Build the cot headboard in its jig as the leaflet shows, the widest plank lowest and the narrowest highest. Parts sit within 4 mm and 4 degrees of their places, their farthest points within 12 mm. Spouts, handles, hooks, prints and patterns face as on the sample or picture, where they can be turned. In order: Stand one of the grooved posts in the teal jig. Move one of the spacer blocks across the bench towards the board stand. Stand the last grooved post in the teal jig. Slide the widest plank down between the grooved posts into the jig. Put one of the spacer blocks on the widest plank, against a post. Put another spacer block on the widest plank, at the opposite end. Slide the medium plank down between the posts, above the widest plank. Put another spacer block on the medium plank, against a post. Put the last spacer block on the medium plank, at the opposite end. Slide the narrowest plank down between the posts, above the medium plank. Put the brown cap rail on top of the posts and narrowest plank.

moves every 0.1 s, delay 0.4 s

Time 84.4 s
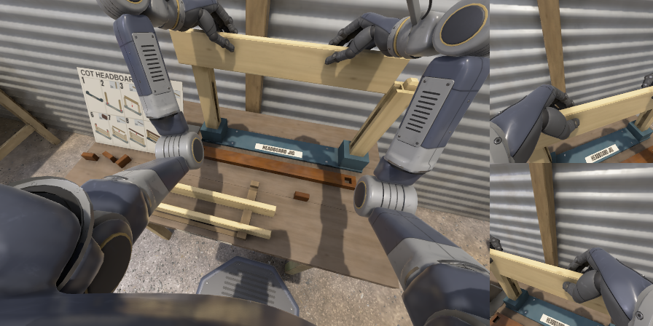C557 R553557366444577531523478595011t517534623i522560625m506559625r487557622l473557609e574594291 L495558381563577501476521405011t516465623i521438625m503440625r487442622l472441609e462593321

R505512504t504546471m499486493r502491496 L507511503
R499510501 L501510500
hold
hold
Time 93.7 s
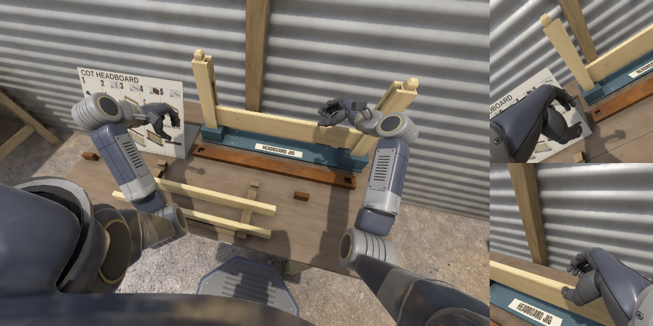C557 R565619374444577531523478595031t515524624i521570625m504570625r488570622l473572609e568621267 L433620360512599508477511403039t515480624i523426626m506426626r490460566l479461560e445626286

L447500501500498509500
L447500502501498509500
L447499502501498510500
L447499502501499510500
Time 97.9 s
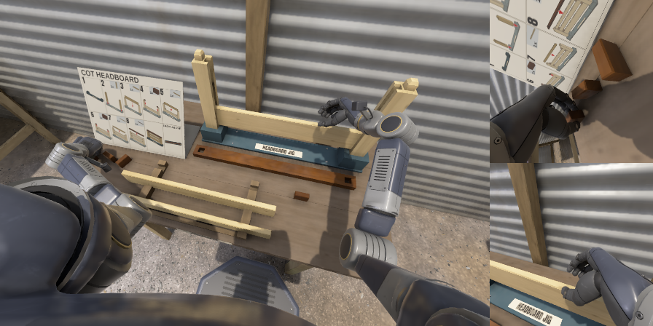C557 R565619374444577531523478595031t515524624i521570625m504570625r488570622l473572609e568621267 L343664364443582508485500401014t514469625i524441625m506440625r490460566l479461559e425621287

L502486500t504473489i497514495r500500497l500500498
L505473500r500500497l500500498
L514463502500501500500
L524458504r500499497l500499498
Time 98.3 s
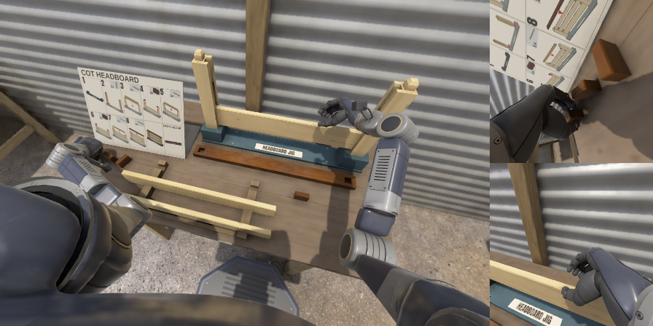C557 R565619374444577531523478595031t515524624i521570625m504570625r488570622l473572609e568621267 L343664364443582508485500401012t515468624i525441625m506441625r490460562l479460555e425621287

L533458506500501500500
L537461507e516503503
L539463507r499499499l500499499
L540463507500501500500
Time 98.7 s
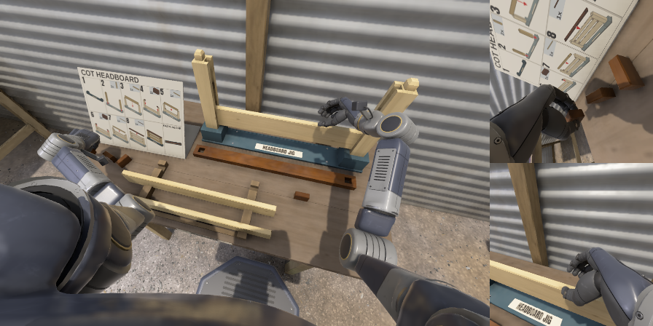C557 R565619374444577531523478595031t515524624i521570625m504570625r488570622l473572609e568621267 L349650366443582509484500401012t515468624i523441625m506441625r491460559l479460553e428622287

L540463508
L539463508500501500500r500499499
L539463508
L539463508
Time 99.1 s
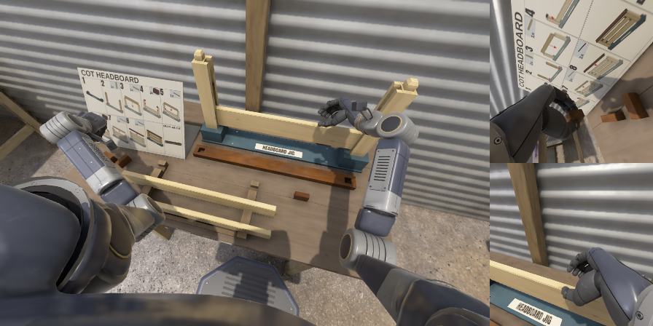C557 R565619374444577531523478595031t515524624i521570625m504570625r488570622l473572609e568621267 L366634369443582510483500401012t515468624i523441625m506441625r490458557l478459552e434623288

L539463507500501500500
L539462507
L539463508
L539463508500501500500
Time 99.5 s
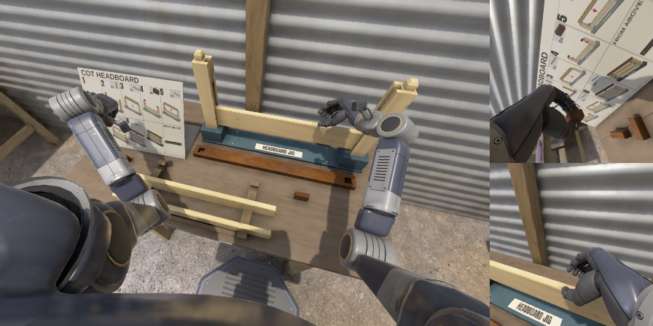C557 R565619374444577531523478595031t515524624i521570625m504570625r488570622l473572609e568621267 L381620373443582511482500402012t515468624i523441625m506441625r490458556l478458551e437622291

L540464507
L540463507500501499500
L539463508
L539463508499501500500
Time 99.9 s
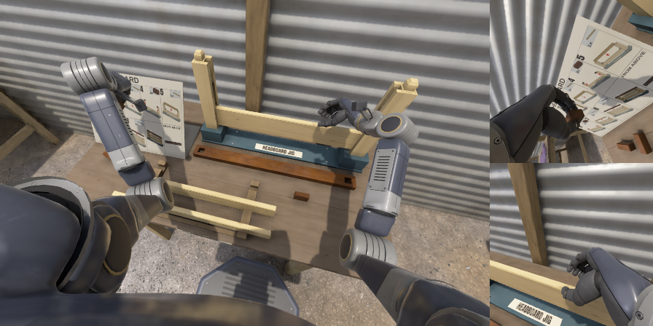C557 R565619374444577531523478595031t515524624i521570625m504570625r488570622l473572609e568621266 L400602377443581512481501402012t515468624i523441625m506441625r490458556l478458551e440616301

L539464507
L540465507500501500500
L543468508
L545471509500501500500
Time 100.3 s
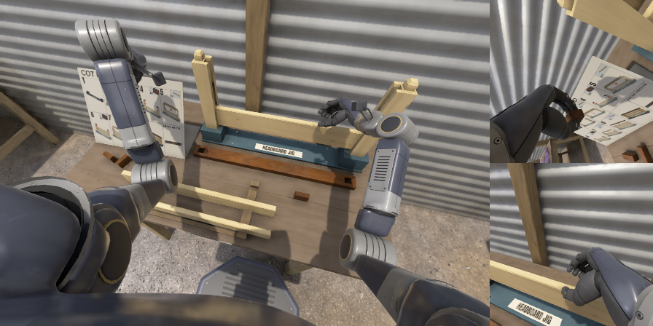C557 R565619374444577531523478595031t515524624i521570625m504570625r488570622l473572609e568621266 L417586381444582512480500402012t515468624i523441625m506441625r490458556l478458551e444607311

L547477509500501500500
L549482510
L551487510501501500500
L552492510501502500500
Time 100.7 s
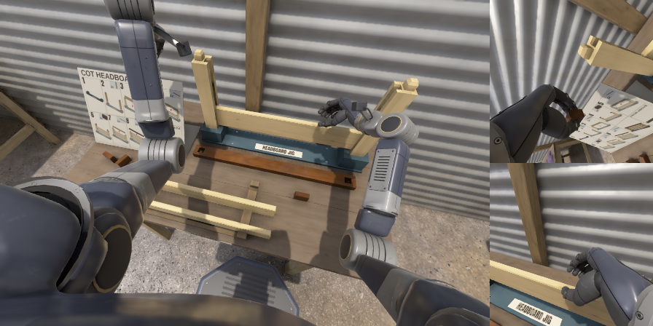C557 R565619374444577531523478595031t515524624i521570625m504570625r488570622l473572609e568621266 L436572385444582512479500402012t515468624i523441625m506441625r490458556l478458551e451596320

L552496510
L551498510
L542507508500501499500
L531516506
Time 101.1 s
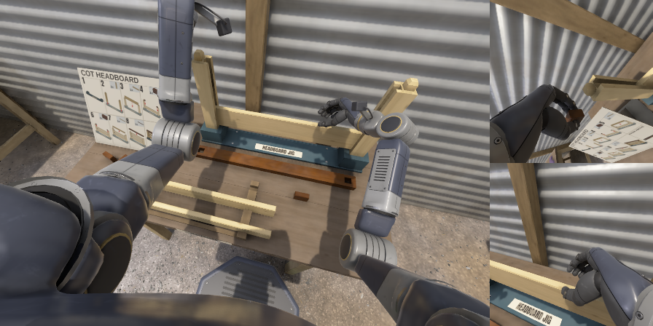C557 R565619373444577531523478595031t515524624i521570625m504570625r488570622l473572609e567621266 L458566390444582513477500403012t515468624i523441625m506441625r490458556l478458551e462588323

L516519503
L505516500
L500509499
hold
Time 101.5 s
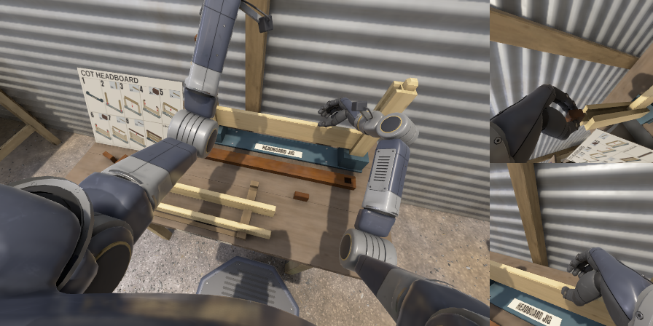C557 R565619373444577531523478595031t515524624i521570625m504570625r488570622l473572609e567621266 L475568394444582514476500403012t515468624i523441625m506441625r490458556l478458551e470584323

hold
hold
hold
hold
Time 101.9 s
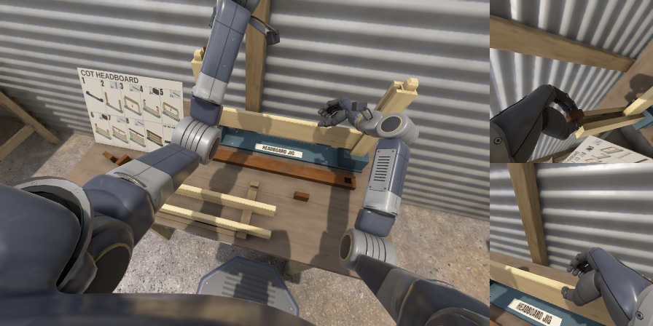C557 R565619373444577531523478595031t515524624i521570625m504570625r488570622l473572609e567621266 L479574395445582514476500403012t515468624i523441625m506441625r490458556l478458551e471588321

L498500499
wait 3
L499501499501501501500
L498504499503502501500
L497507499
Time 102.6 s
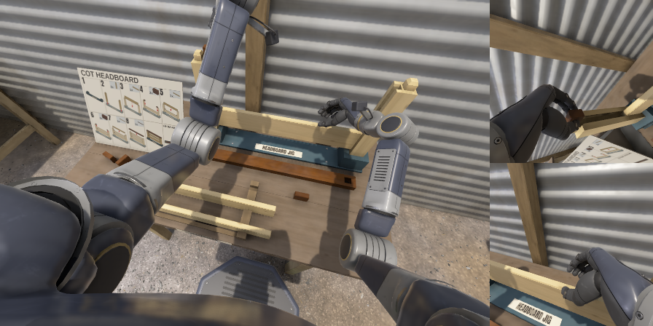C557 R565619373444577531523478595031t515524624i521570625m504570625r488570622l473572609e567621266 L478574395445582514476500403012t515468624i523441625m506441625r490458556l478458551e471588321

L498511499
L499514500
L500519499
L499529499
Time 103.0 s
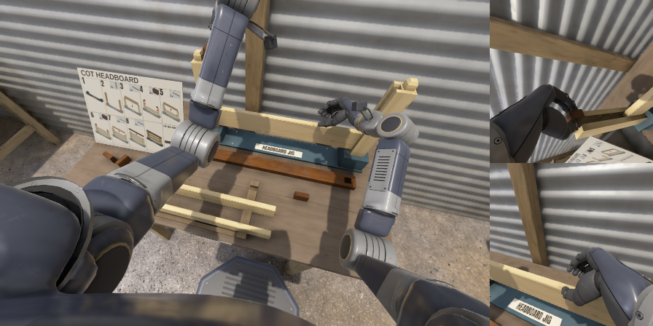C557 R565619373444577531523478595031t515524624i521570625m504570625r488570622l473572609e567621266 L478576395444581517474503403012t515468624i523441625m506441625r490458556l478458551e470591320

L499539499
L498545499
L498547499
L499548499
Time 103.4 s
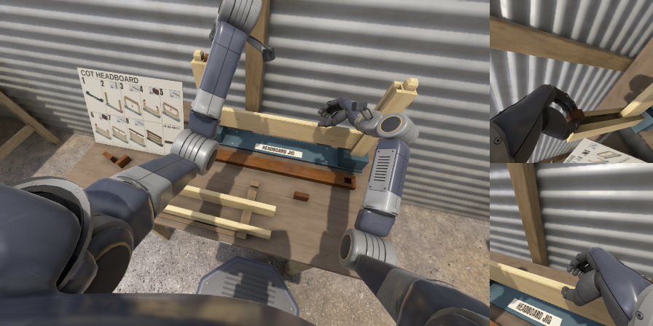C557 R565619373444577531523478595031t515524624i521570625m504570625r488570622l473572609e567621266 L478583395444581517474503403012t515468624i523441625m506441625r490458556l478458551e469595318

L499546498
L499538498
L499529499
L499521499
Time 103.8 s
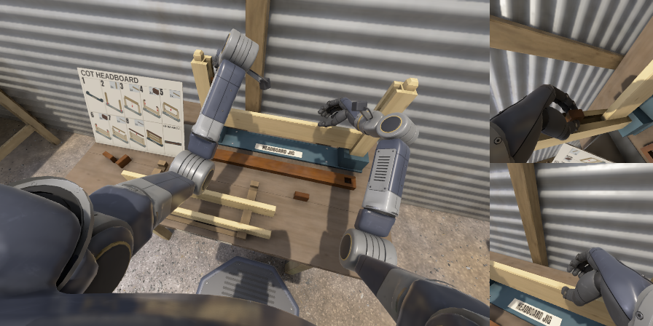C557 R565619373444577531523478595031t515524624i521570625m504570625r488570622l473572609e567621266 L477603395444581517474502403012t515468624i523441625m506441625r490458556l478458551e466606311

L499515499
L499508499
hold
hold
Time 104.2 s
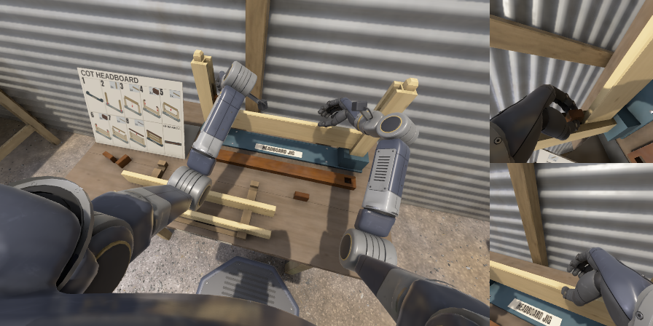C557 R565619373444577531523478595031t515524624i521570625m504570625r488570622l473572609e567621266 L477620395444581517474503403012t515468624i523441625m506441625r490458556l478458551e463615303

Lt502486496i499507498m500507497
Lt501500500i500501500m500501500
Lt500501500i500499500m500499500
Lt500502500i500497500m500497500
Lt500503500i500496500m500496500
Lt500504500
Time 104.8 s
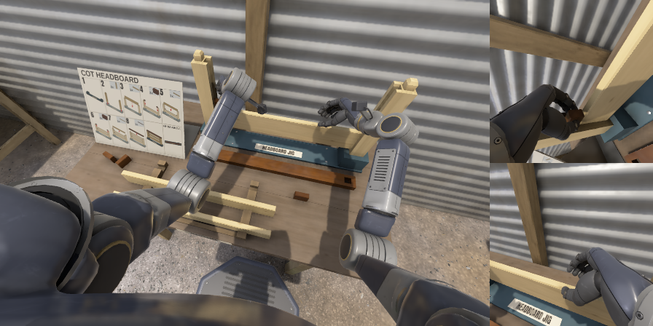C557 R565619374444577531523478595031t515524624i521570625m504570625r488570622l473572609e567621266 L477622396444581518474503403013t515469624i524440626m507440626r490458556l478458551e463615302

Lt500502500i500497500m500497500r500501501l500501501
Lr500503503l500502504
L504493498500500499500t500506500i500492499m500492499r500501506l500501503
L511482496t500508500i500491499m500491499r500501505l501502503
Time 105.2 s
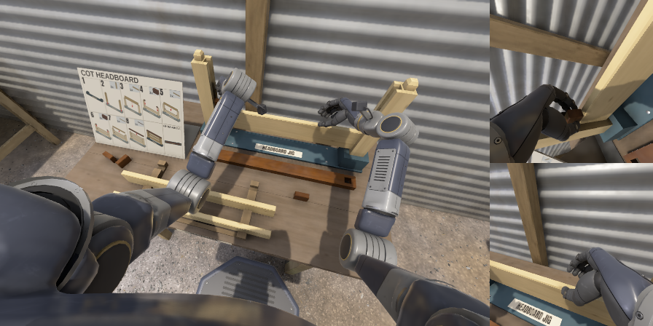C557 R565619374444577531523478595031t515524624i521570625m504570625r488570622l473572609e567621266 L477622395444581517474502403021t515472624i524436626m506436626r490458556l478458551e463615302

L520473492499500497500i500493500l501501504
L529469486498500494500m500497500r500500502
L533478478497500490500r500500502l500499503
L531497470496500485500r500500502l500500502
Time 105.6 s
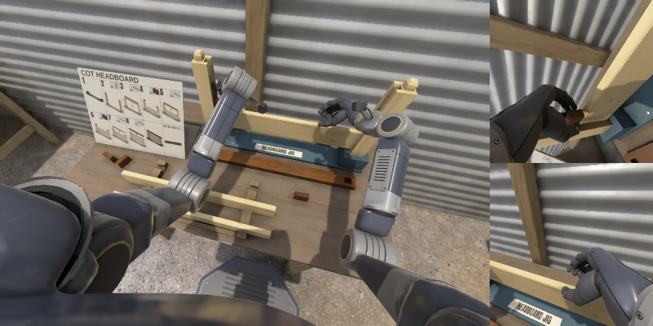C557 R565619374444577531523478595031t515524624i521570625m504570625r488570622l473572609e567621266 L479619395445582517474503403033t514477624i524429625m506429625r490460562l478460555e464614303

L528513466495500482500r500500502
L525519466495500482500r500500502
L525521466495500482500
L525522465495500482500
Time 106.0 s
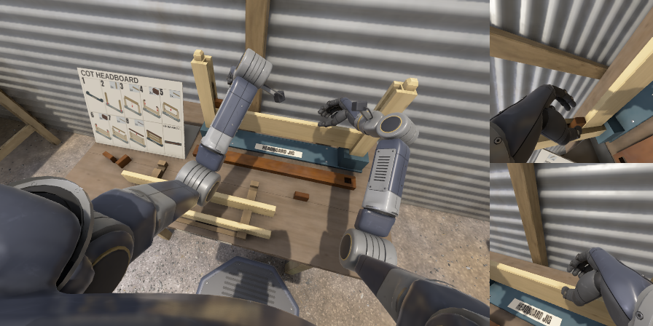C557 R565619374444577531523478595031t515524624i521570625m504570625r488570622l473572609e567621266 L491611388455588514474503403040t514481624i524426625m507426625r490460564l479461559e469611305

L525521465495500481500
L525521466494500481500
L525522466494500482500
L525522466495500482500
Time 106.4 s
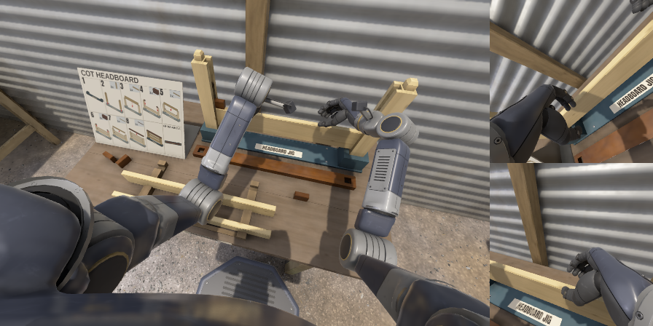C557 R565619374444577531523478595031t515524624i521570625m504570625r488570622l473572609e567621266 L504620373481598508475503403040t514481624i524426625m507426625r490460566l478461560e471617296

L524522466495500481500
L525522466495500481500
L525522465495500482500
L525523465495500482500
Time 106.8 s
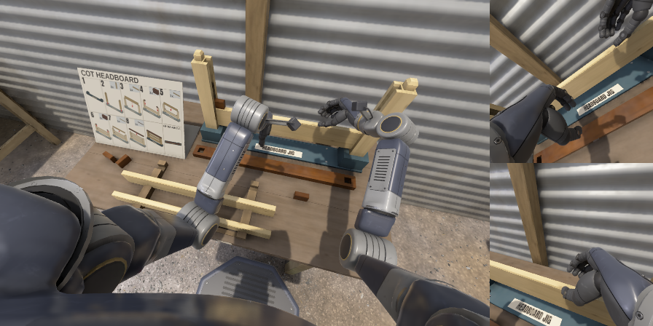C557 R565619374444577531523478595031t515524624i521570625m504570625r488570622l473572609e567621267 L517630358509600500476502403040t514481624i524426625m507426625r490460566l478461560e468625284

L525523466494500481500
L525523466494500481500
L524522468495500483500
L521520471496500485500
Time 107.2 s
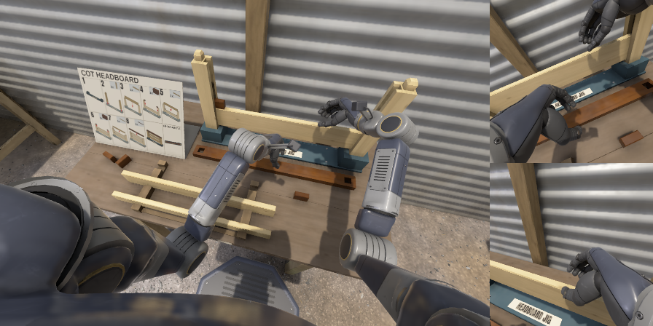C557 R565619374444577531523478595031t515524624i521570625m504570625r488570622l473572609e567621267 L531641341539592492476501403040t514481624i524426625m507426625r490460566l478461560e459632266

L517515476497500487500
L512510483498500491500
L506506491499500495500
L502502496
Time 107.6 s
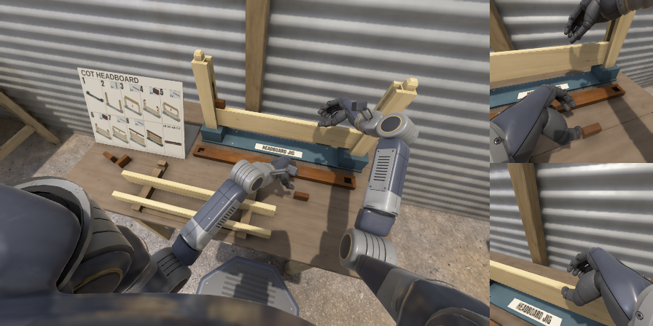C557 R565619374444577531523478595031t515524624i521570625m504570625r488570622l473572609e567621267 L541649328559579486476500403040t514481624i524426625m507426625r490460566l478461560e452633257

hold
L499500499500500500500
hold
L501502500
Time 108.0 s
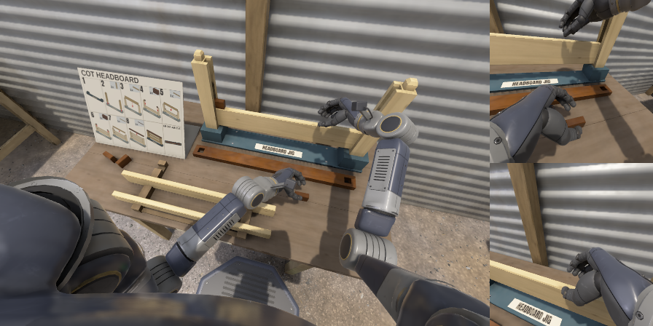C557 R565619374444577531523478595031t515524624i521570625m504570625r488570622l473572609e567621267 L546653322568571484477500403040t514481624i524426625m507426625r490460566l478461560e448633252

L503508501500500499500
L503513501
L501515501
L500516500500499500500t501492500i500509500m500508500
L499517499t501488500i500512500m500512500
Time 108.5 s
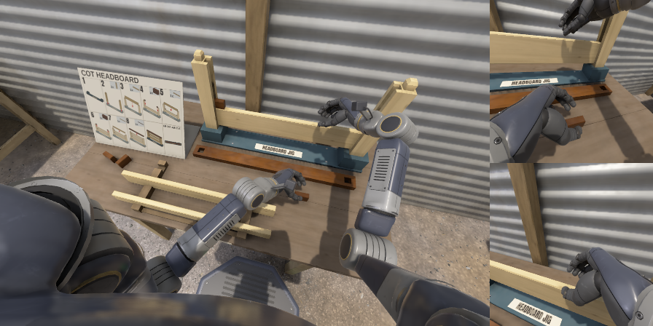C557 R565619374444577531523478595031t515524624i521570625m504570625r488570622l473572609e567621267 L547655322569571483476500403040t514481624i524426625m507426625r490460566l478461560e448633252

L500514498t500489500i500513500m500512500
L500510499t500490500i500506500m500511500
L499506500t500492500i500506500m500505500
Lt500498499i499504499m500502499
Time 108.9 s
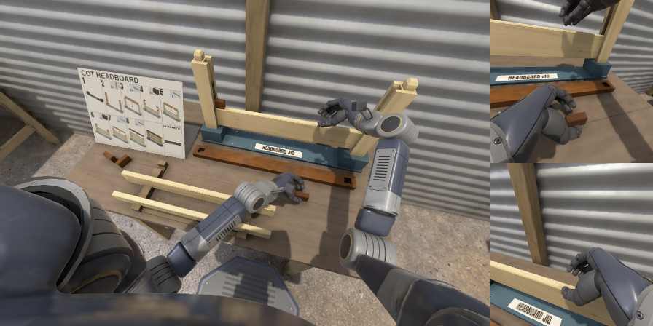C557 R565619374444577531523478595031t515524624i521570625m504570625r488570622l473572609e567621267 L547661323569571484477500403031t515477624i524431626m507430625r490460566l478461560e448633252

L499501499t501487495i498509497m499506496r500499498l500499498
Lt502477490i498513495m499511494r500500497l501500497
Lt503473489i498513495m499512494r500500497l501499497
R500498497 L500498499t503473489i498514494m499513494r500500497l501499497
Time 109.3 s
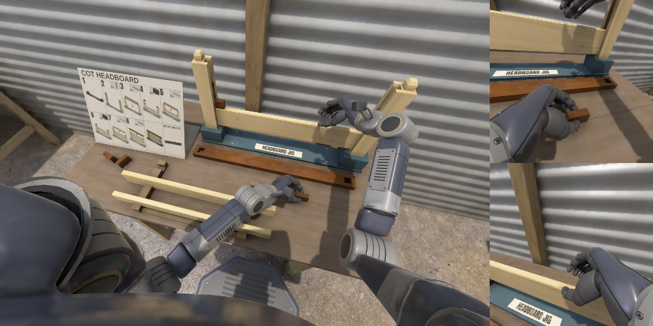C557 R565619374444577531523478595031t515524624i521570625m504570625r488570622l473572609e567621267 L547665323569571484477500403015t515469625i524440626m507439626r490460566l478461560e447633252

R501495486 L500487499r500500497
R502491474 L500473499r500500497l500500498
R503487461 L500459499i497514495r500500497l500500498
R504484452 L500450500
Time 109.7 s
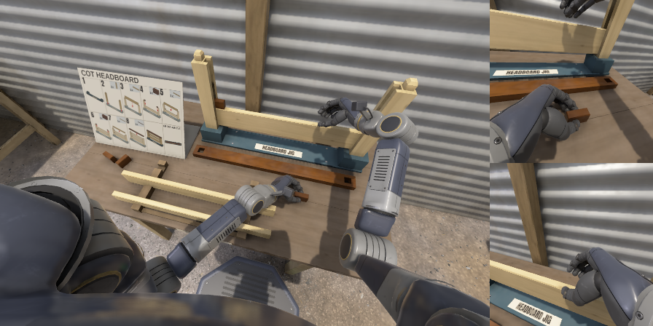C557 R565619373444577531523478595031t515524624i521570625m504570625r488570622l473572609e567621267 L547665322569571484477500403012t515468624i524441625m506440625r490460562l479460556e447633252

R504483449 L503447503r500499497l500499498
R505484448 L507448506
R508488448 L512450511500501500500
R511493448 L517452515i497515494r499499499l500499499
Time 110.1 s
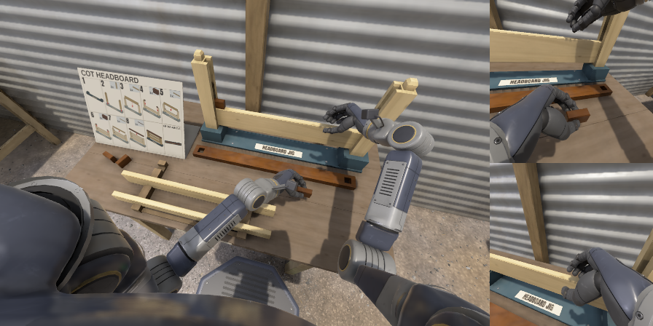C557 R567614358444577532523477595031t515524624i521570625m504570625r488570622l473572609e566626258 L547649322569571484477500403012t515468624i524441625m506440625r490460559l479460553e449633253

R518502450 L520454518
R523510455 L521455519
R524517464 L520454520r500499499
R523520474 L520454520
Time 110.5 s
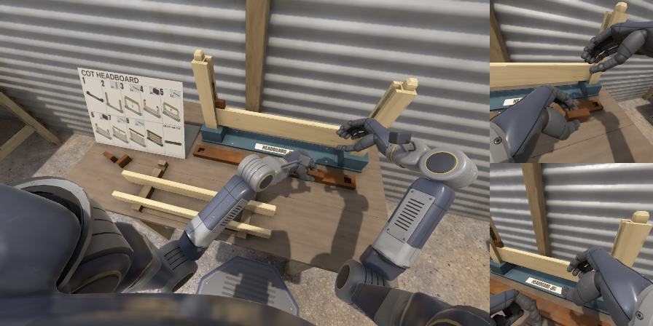C557 R570609338444577532523477595031t515524624i521570625m504570625r488570622l473572609e564629250 L551629326569571484477500403012t515468624i524441626m506440625r490459557l478459552e456632261

R518517483 L520455519
R512512490 L520455519
R506506495 L520454519
L520454519
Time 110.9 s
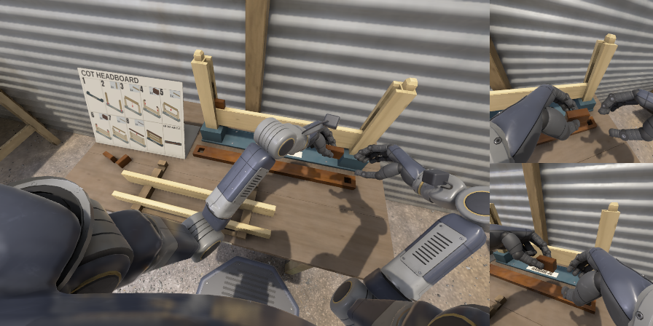C557 R580615321444577532523477595031t515524624i521570625m504570625r488570622l473572609e561632241 L560609335569571483477500403012t515468624i524441626m506440625r490458556l478458551e471627278

L522457521
L524460523500500499500
L529468527
L532478530
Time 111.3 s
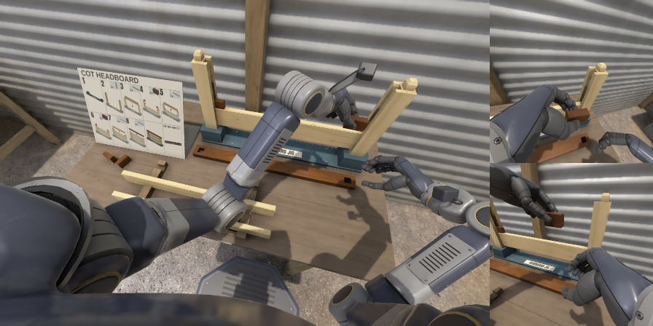C557 R584619317444577531523478595031t515524624i521570625m504570625r488570622l473572609e559632239 L571587345568571483477500403012t515468624i524441626m506440625r490458556l478458551e488610294

L531490529
L527499526
L520503519
L512504513
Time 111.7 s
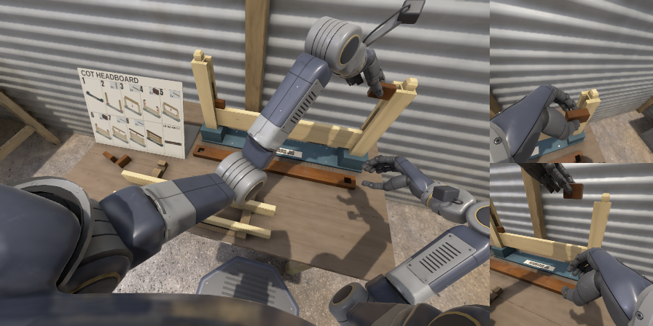C557 R584619317444577531523478595031t515524624i521570625m504570625r488570622l473572609e559632239 L584573357569571483476499403012t515468624i524441625m506440625r490458556l478458551e498592303

L505503506
hold
hold
hold
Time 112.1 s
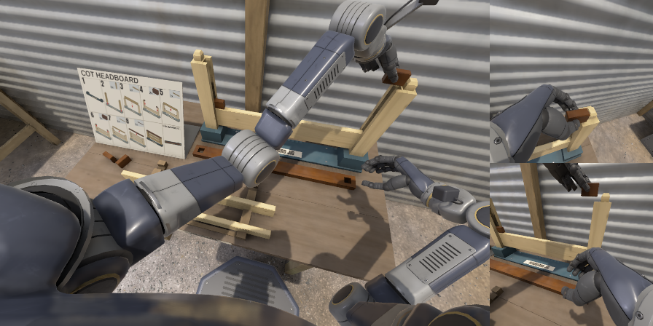C557 R584619317444577531523478595031t515524624i521570625m504570625r488570622l473572609e559632239 L593574366569571483476499403012t515468624i524441625m506440625r490458556l478458551e502582305

hold
R498499500
hold
hold
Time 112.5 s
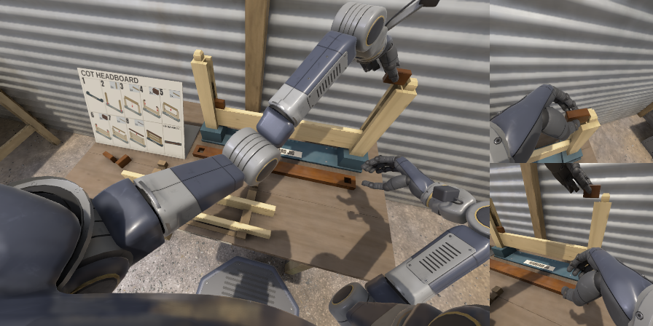C557 R584619317444577531523478595031t515524624i521570625m504570625r488570622l473572609e559632239 L594574367569570483477500403012t515468624i524441625m506440625r490458556l478458551e502581305

R498500499
hold
hold
L498501500501499500500
L498503500502498499500
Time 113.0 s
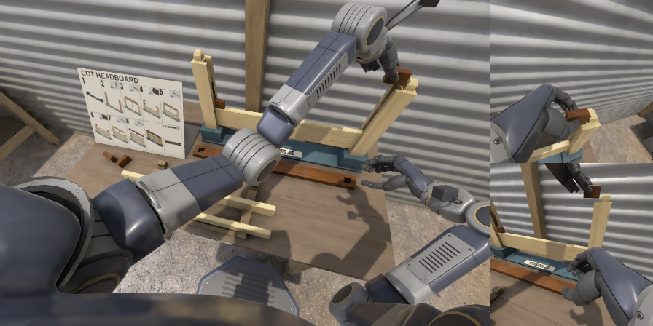C557 R584619317444577531523478595031t515524624i521570625m504570625r488570622l473572609e559632239 L594574367569570483477500403012t515468624i524441625m506440625r490458556l478458551e502581305

L499507500502499499500
L499510499t502474490m499512495r500499500
L499515499
R499499500 L499519499
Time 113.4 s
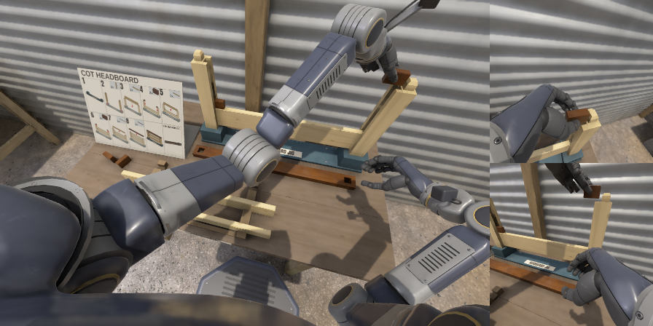C557 R584619317444577531523478595031t515524624i521570625m504570625r488570622l473572609e559632238 L594575367569570485478501402012t515468624i524441625m506440625r490458556l478458551e501583305

L499530499
L499539499
L499545499
L499546499
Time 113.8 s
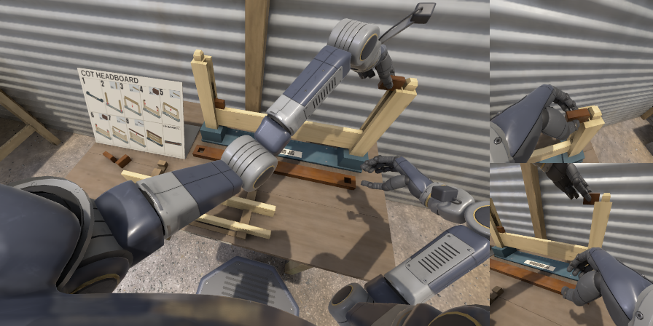C557 R584619317444577531523478595031t515524624i521570625m504570625r488570622l473572609e559632238 L594582367570570486478502402012t515468624i524441625m506440625r490457556l478458551e500587304

L498546499
L498545499
L499537499
R499499499 L500529498
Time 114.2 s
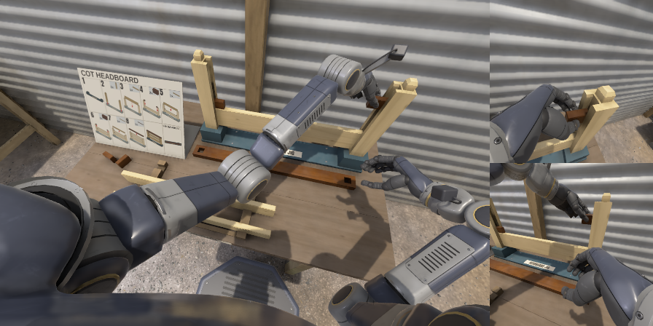C557 R584619317444577531523478595031t515524624i521570625m504570625r488570622l473572609e559632238 L594601367570570486478502402012t515468624i524441625m506440625r490457556l478458551e497596300

L500520498
L499515499
L499507499
hold
